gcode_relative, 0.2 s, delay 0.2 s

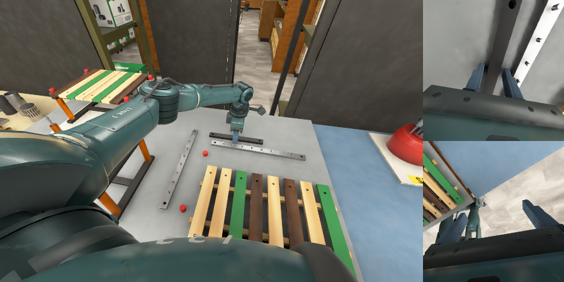R 329 -378 260, 0 0 -100, 0 -100 0, 110. L 614 213 15, 0 0 -100, -95 -30 0, 37. Base. Head 30 45. Camera 100 40 516, 62 35 -70, 49 -87 0

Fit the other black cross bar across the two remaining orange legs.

T2 G91 G1 X0.0 Y0.0 Z0.0 A0.0 B0.0 C0.0 S0.1
